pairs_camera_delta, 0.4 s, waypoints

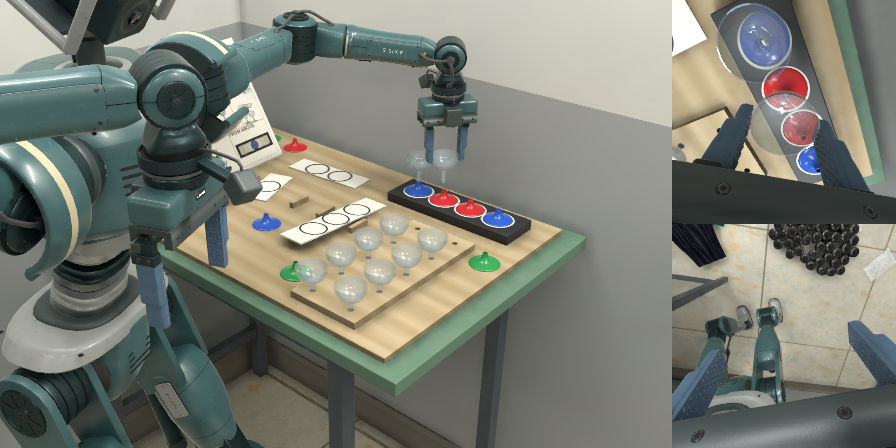R -150 61 838, 2 88 48, -36 45 -82, 110. L 222 -141 1663, 1 88 47, 98 -10 17, 55. Base. Camera 807, -1 -88 -48

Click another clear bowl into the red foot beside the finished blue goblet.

R: position x=+0 y=+0 z=+0 | L: position x=+3 y=+12 z=+5 grip=-11 | base forward=+0 left=+0 turn_left=+0.0
